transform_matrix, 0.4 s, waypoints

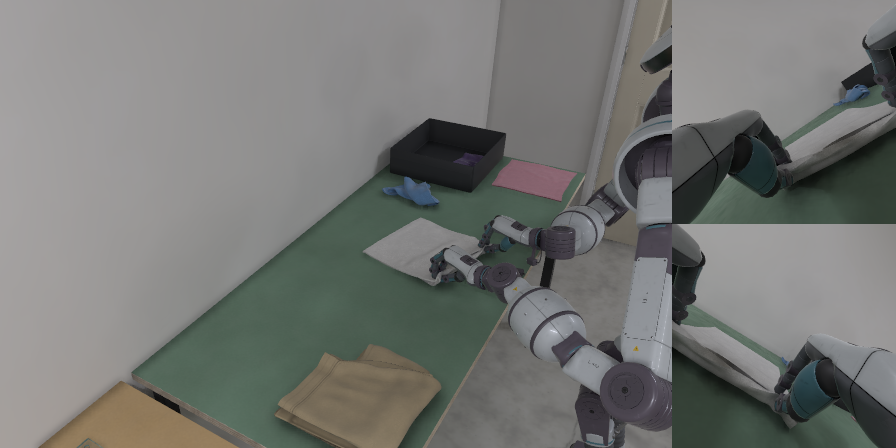R 496 9 862, 59 -17 -79, 77 -20 61, 0, tips 20 42 154, 30 63 155, 3 61 155. L 552 227 862, 60 -17 -78, -76 19 -62, 0, tips 21 -43 154, 30 -64 155, 8 -62 154. Base. Camera 24 1566 1905, 47 -71 -52, -84 -54 -2
right matrix: 0.261 0.766 0.588 0.496 0.965 -0.198 -0.170 0.009 -0.014 0.612 -0.791 0.862; gripper: 0.000; thumb: 0.020 0.042 0.154; index: 0.030 0.063 0.155; middle: 0.003 0.061 0.155
left matrix: -0.255 -0.759 0.599 0.552 -0.967 0.194 -0.166 0.227 0.010 -0.621 -0.784 0.862; gripper: 0.000; thumb: 0.021 -0.043 0.154; index: 0.030 -0.064 0.155; middle: 0.008 -0.062 0.154
base: 0.000 0.000 0.000

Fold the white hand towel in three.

right matrix: 0.262 0.765 0.588 0.473 0.965 -0.197 -0.174 0.013 -0.017 0.613 -0.790 0.860; thumb: 0.026 0.082 0.137; index: 0.028 0.037 0.142; middle: 0.007 0.048 0.148
left matrix: -0.254 -0.760 0.599 0.530 -0.967 0.195 -0.163 0.235 0.007 -0.620 -0.784 0.861; thumb: 0.026 -0.082 0.137; index: 0.028 -0.038 0.143; middle: 0.007 -0.051 0.148
